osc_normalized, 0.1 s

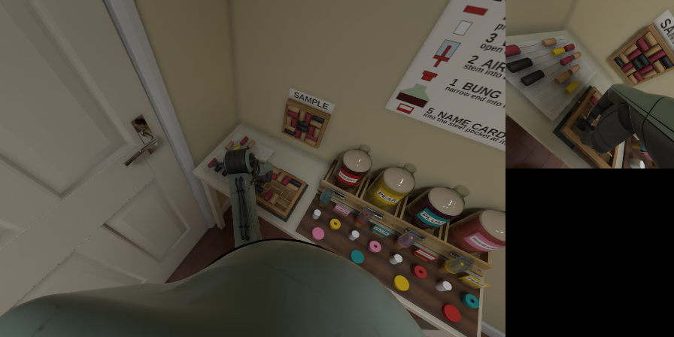R 504 166 68, -18 -12 -98, 98 -15 -16, 7, tips 20 38 148, 21 75 150, 8 54 76, -13 51 67. Base. Head 21 55. Camera 97 26 802, 54 21 -82, 36 -93 0

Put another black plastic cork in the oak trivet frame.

[-0.006, -0.010, -0.034, -0.001, 0.004, -0.038, 1.00, 0.000, 0.000, 0.000, 0.000, 0.000, 0.000, 0.000, 0.000, 0.000, 0.000, 0.000, 0.000, 0.000, 0.000, 0.000, 0.000, 0.000]
